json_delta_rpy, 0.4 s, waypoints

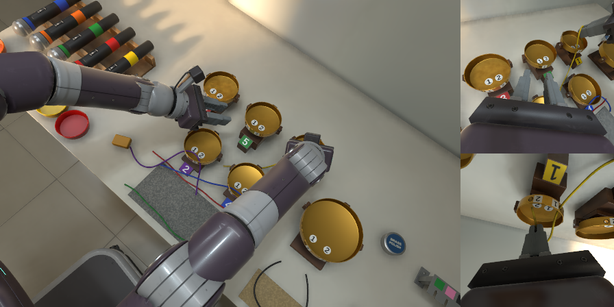R 795 -170 123, 65 8 -75, -43 86 -28, 3. L 694 44 128, 71 -42 -57, -51 -86 0, 30. Camera 401 -199 749, 34 22 -91, 71 -69 10

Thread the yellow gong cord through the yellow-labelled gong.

{"right": {"position": {"x": -0.5, "y": -1.6, "z": -0.2}, "rotation": {"roll": 2.2, "pitch": 0.2, "yaw": -3.0}, "grip": 0.00}, "left": {"position": {"x": 0.5, "y": -0.4, "z": -0.3}, "rotation": {"roll": 0.0, "pitch": 0.0, "yaw": -0.1}}}
